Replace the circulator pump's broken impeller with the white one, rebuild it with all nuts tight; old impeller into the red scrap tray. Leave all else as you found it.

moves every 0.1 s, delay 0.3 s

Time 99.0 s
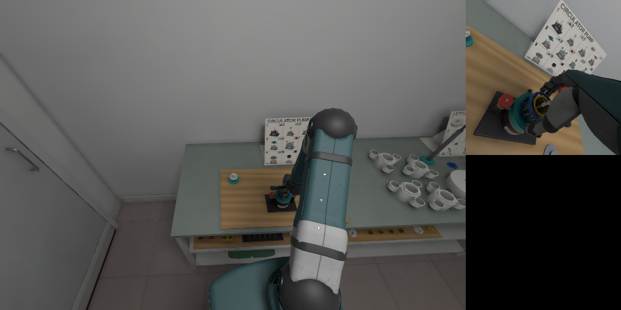C547 R566711387500600500526500597073t515503625i524590626m507591625e557572338

hold
Rt500504500m500495500
Rt500504500i500496500m500495500
Rt500504500i500496500m500495500
Rt500504500i500496500m500495500
Rt500504500i500496500m500495500
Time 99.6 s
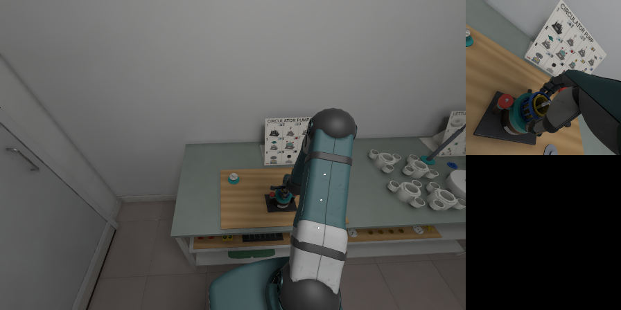C547 R566711387500600500526500597065t515506625i524587626m506586625e557572338

Rt500504500i500496500m500495500
Rt500504500i500496500m500495500
Rt500499500i500495500m500500499
Ri500495500m500501500
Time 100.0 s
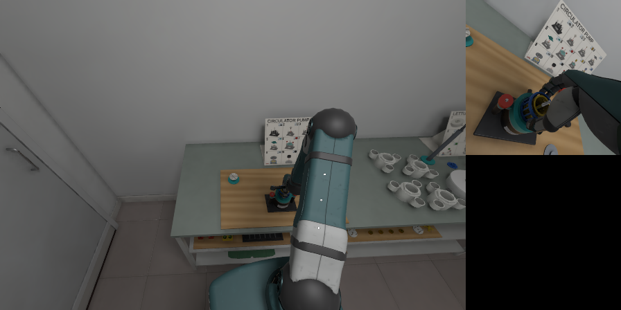C547 R566711387500600500526500597056t515511625i524582626m506580625e557572338

Rt499500500i500499500m500499500
Rt500506500i500499500m500497500
Rt500510499i500497499m500495499
Rt501512499i500495499m500494499
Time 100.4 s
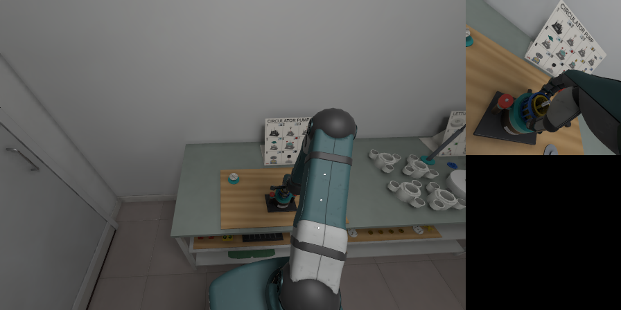C547 R566711387500600500526500597053t515510625i524578626m506579625e557572338

hold
Rt501511499i499494499m500493499
hold
hold
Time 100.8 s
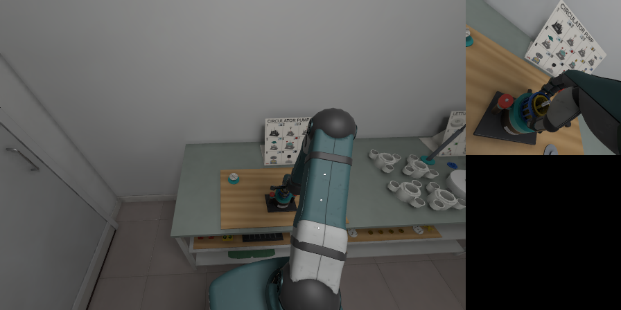C547 R566711387500600500526500597051t515512624i524578625m506578625e557572338

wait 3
R500499500
R500493500
R500485500
R500476499
R500469500
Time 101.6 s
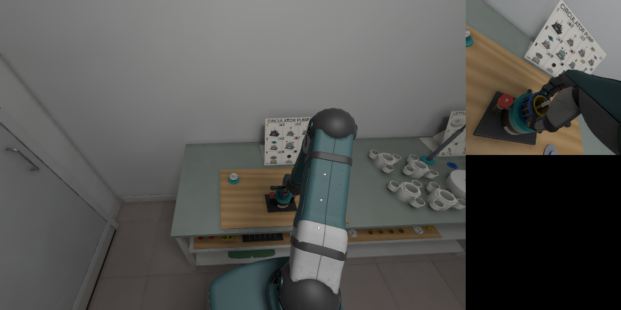C547 R566710387500600500526500597050t515512624i524577625m506577625e557572338

R500465500
R501466500
R507472502500502500500
R516481505500504500500
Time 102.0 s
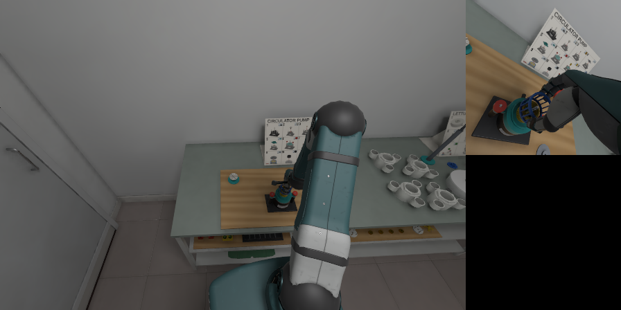C547 R566699387500600500526500597050t515512624i524577625m506577625e555565333

R530490510500506500500
R541497513500508500500
R548503514500509500500
R551509514500509500500
